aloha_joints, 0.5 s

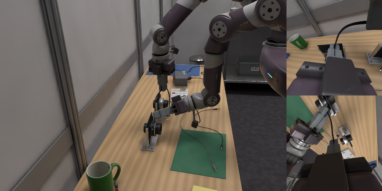R joints -21 57 0 77 -6 49 -43, 526 -31 206, -3 -9 -100, 93 -38 1, 3. L joints -33 61 41 77 45 -70 -27, 544 50 119, 93 18 -32, 4 -91 -41, 6. Torso joints 828. Base. Camera 397 925 632, 20 -88 -43, -98 -20 -5
[-0.580, 1.067, 0.714, 1.336, 0.778, -1.230, -0.469, 0.06, -0.363, 1.001, 0.004, 1.339, -0.101, 0.863, -0.752, 0.03, 0.828, 0.000, 0.000, 0.000]

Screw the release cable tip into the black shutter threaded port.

[-0.294, 0.891, 0.756, 1.503, 0.055, -1.051, -0.456, 0.00, -0.362, 1.002, 0.003, 1.337, -0.101, 0.865, -0.753, 0.00, 0.828, 0.000, 0.000, 0.000]
